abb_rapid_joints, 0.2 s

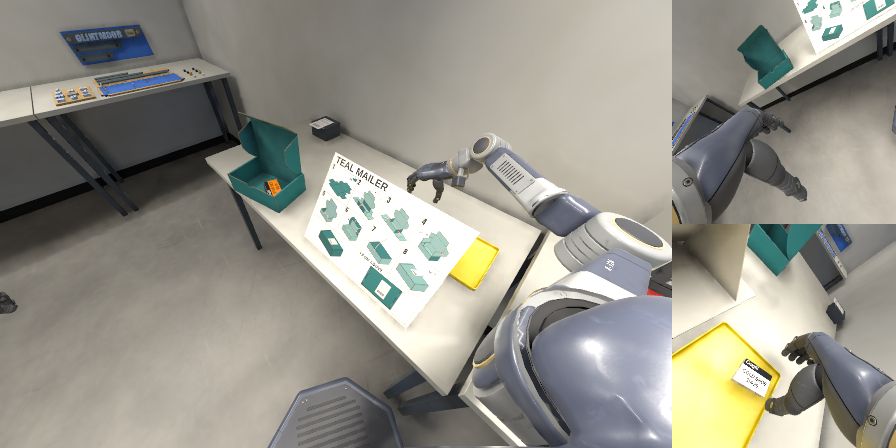R joints 63 81 -84 54 106 -61 -58, 595 -450 895, 8 -10 -99, 78 63 0, 72, tips 15 3 124, 21 90 125, 4 90 125, -12 91 121, -28 93 108. L joints 98 79 -63 72 110 -95 -64, 358 533 1002, 6 -6 -100, -75 66 -8, 96, tips 15 12 123, 21 -105 125, 4 -107 125, -12 -107 122, -27 -103 103. Torso joints 531. Base. Camera 109 -19 1391, 65 -17 -74, -25 -97 0
T_ROB_R: MoveAbsJ [62.8,81.0,-84.2,53.6,105.6,-60.9,-58.0], vmax, fine, tool0;
T_ROB_R: g_MoveTo 72.3;
T_ROB_R: Set_thumb [14.8,3.0,124.5];
T_ROB_R: Set_index [21.1,90.3,125.3];
T_ROB_R: Set_middle [3.9,90.3,125.3];
T_ROB_R: Set_ring [-12.2,90.9,121.4];
T_ROB_R: Set_little [-28.0,92.6,108.0];
T_ROB_L: MoveAbsJ [97.7,79.0,-63.2,71.8,110.0,-95.3,-64.2], vmax, fine, tool0;
T_ROB_L: g_MoveTo 96.0;
T_ROB_L: Set_thumb [14.7,12.1,123.0];
T_ROB_L: Set_index [21.1,-104.6,124.6];
T_ROB_L: Set_middle [3.6,-106.7,125.0];
T_ROB_L: Set_ring [-12.3,-106.7,121.7];
T_ROB_L: Set_little [-27.5,-102.9,103.0];
Set_torso [531.0];
Set_base [0.0,0.0,0.0];

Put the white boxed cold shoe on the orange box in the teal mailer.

T_ROB_R: MoveAbsJ [62.6,76.3,-85.0,53.4,102.8,-57.5,-59.0], vmax, fine, tool0;
T_ROB_R: g_MoveTo 62.5;
T_ROB_R: Set_thumb [14.8,8.0,124.5];
T_ROB_R: Set_index [21.1,85.3,125.3];
T_ROB_R: Set_middle [3.9,85.3,125.3];
T_ROB_R: Set_ring [-12.2,85.9,121.4];
T_ROB_R: Set_little [-27.0,87.6,109.0];
T_ROB_L: g_MoveTo 95.5;
T_ROB_L: Set_thumb [14.7,12.3,123.3];
T_ROB_L: Set_index [21.1,-106.1,123.9];
T_ROB_L: Set_ring [-13.0,-107.5,121.7];
T_ROB_L: Set_little [-27.8,-104.2,102.2];
Set_base [0.1,0.0,0.0];
